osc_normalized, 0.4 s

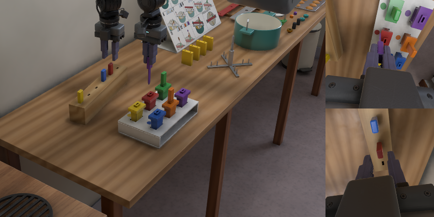R 560 -29 146, 0 0 -100, 99 13 0, 30. L 357 39 215, 0 0 -100, -100 -1 0, 11. Base. Camera -379 1350 969, 39 -75 -53, -88 -48 4

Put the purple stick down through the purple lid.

[0.000, 0.000, 0.000, 0.000, 0.000, 0.000, 0.37, -0.493, -0.255, -0.025, 0.006, -0.007, -0.085, 1.00, 0.000, 0.000, 0.000]
